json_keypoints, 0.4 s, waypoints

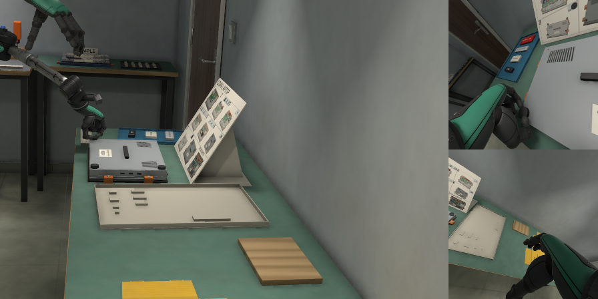R 438 -196 443, 0 0 -100, 100 0 0, 96, tips 15 -12 123, 21 106 124, 4 106 125, -13 107 122, -28 104 102. L 367 466 41, -1 0 -100, -44 -90 1, 10, tips 18 -29 107, 18 -63 108, 6 -44 69, -10 -40 61, -21 -40 55. Base. Camera 907 -1663 658, -4 96 -27, 99 6 8
{"right": {"points": [437.7, -196.3, 563.2, 379.7, -196.4, 443.2, 495.7, -196.3, 443.2], "thumb": [15.0, -12.0, 123.1], "index": [21.1, 105.6, 124.2], "middle": [3.9, 106.3, 125.3], "ring": [-12.5, 106.7, 121.6], "little": [-28.1, 104.4, 102.2]}, "left": {"points": [367.9, 466.0, 161.4, 360.1, 452.5, 41.5, 373.3, 479.2, 41.3], "thumb": [17.7, -28.9, 106.6], "index": [17.8, -63.5, 108.0], "middle": [6.4, -43.9, 68.8], "ring": [-9.8, -40.1, 60.8], "little": [-20.9, -40.2, 54.8]}, "base": [0.0, 0.0, 0.000]}

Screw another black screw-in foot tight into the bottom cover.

{"right": {"points": [438.0, -195.8, 562.9, 379.8, -195.8, 443.0, 495.8, -195.8, 442.8]}, "left": {"points": [369.1, 467.6, 160.0, 358.9, 464.8, 40.1, 378.1, 470.7, 40.0], "thumb": [18.2, -38.7, 102.1], "index": [19.8, -53.3, 102.7], "middle": [6.4, -43.9, 65.4], "ring": [-9.8, -41.0, 56.8], "little": [-21.3, -41.1, 52.0]}}
